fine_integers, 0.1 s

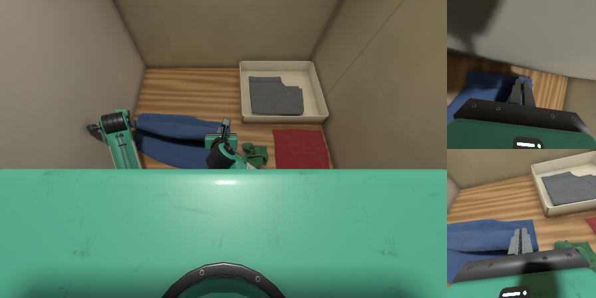R 455 9 159, 81 1 -59, 0 -100 0, 4. L 524 434 102, 50 35 -79, 84 0 54, 4. Base. Head 0 66. Camera 113 1 749, 41 0 -91, 0 -100 0
45546,943,15907,-27953,-48,-14241,357,52352,43386,10165,19035,21072,9424,436,0,0,0,6,11510

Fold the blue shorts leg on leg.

43136,905,13433,-27963,-57,-14229,36,50814,43345,9038,18812,20932,9605,564,-6,6,1,-16,11500
